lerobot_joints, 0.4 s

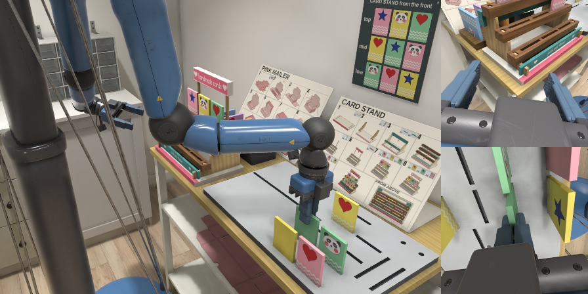R joints 38 2 90 0 -92 58, 367 -443 102, 0 0 -100, -99 10 0, 7. L joints 76 4 59 60 -111 -139, 304 376 119, 65 -71 -25, -76 -62 -19, 94. Torso joints 828. Base. Camera -253 -914 666, 54 72 -44, 80 -61 -1
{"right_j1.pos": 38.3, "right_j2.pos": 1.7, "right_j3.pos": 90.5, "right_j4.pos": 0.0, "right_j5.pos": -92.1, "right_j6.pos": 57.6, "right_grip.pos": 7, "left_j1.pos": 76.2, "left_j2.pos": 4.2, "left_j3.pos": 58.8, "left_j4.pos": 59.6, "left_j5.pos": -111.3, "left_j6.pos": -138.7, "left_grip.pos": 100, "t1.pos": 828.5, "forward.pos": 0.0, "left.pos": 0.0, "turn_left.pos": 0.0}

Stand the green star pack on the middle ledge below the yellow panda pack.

{"right_j1.pos": 35.2, "right_j2.pos": -0.4, "right_j3.pos": 100.8, "right_j4.pos": 0.0, "right_j5.pos": -100.3, "right_j6.pos": 57.3, "right_grip.pos": 5, "left_j1.pos": 76.2, "left_j2.pos": 4.3, "left_j3.pos": 58.6, "left_j4.pos": 59.6, "left_j5.pos": -111.3, "left_j6.pos": -138.8, "left_grip.pos": 100, "t1.pos": 828.5, "forward.pos": 0.0, "left.pos": 0.0, "turn_left.pos": 0.0}
